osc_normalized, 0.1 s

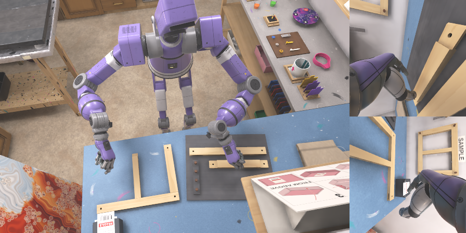R 560 -395 168, 46 -54 -71, 76 65 0, 32, tips 14 14 124, 15 79 125, 6 43 74, -10 40 66. L 590 265 79, 11 70 -71, -99 16 0, 30, tips 15 -15 124, 15 -78 125, 6 -43 74, -10 -41 66. Base. Camera 955 -67 1230, -50 3 -87, 13 99 -4

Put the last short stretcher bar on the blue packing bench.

[-0.003, 0.000, 0.001, -0.005, 0.012, -0.013, 0.33, 0.000, 0.000, 0.000, 0.000, 0.000, 0.000, 0.000, 0.000, 0.000, 0.000, 0.000, 0.000, 0.000, 0.000, 0.000, 0.000, 0.000, 0.000, 0.37, 0.000, 0.000, 0.000, 0.000, 0.000, 0.000, 0.000, 0.000, 0.000, 0.000, 0.000, 0.000, 0.000, 0.000, 0.000]
